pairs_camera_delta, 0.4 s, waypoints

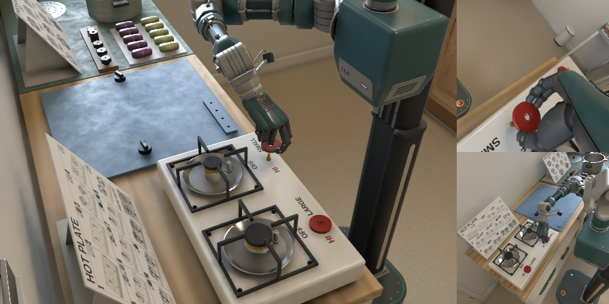R 107 -23 1216, 3 76 65, 74 43 -53, 43, tips 15 14 124, 24 71 125, 6 72 125, -10 42 57, -22 42 51. Base. Camera 1767, -2 -76 -65

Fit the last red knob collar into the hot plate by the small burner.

position x=-3 y=+16 z=+18 grip=-14 thumb thumb_x=+0 thumb_y=+9 thumb_z=-1 index index_x=-1 index_y=-5 index_z=-1 middle middle_x=+0 middle_y=-4 middle_z=-1 ring ring_x=+0 ring_y=-1 ring_z=+1 little little_x=+0 little_y=+0 little_z=+0 | base forward=+0 left=+0 turn_left=+0.0
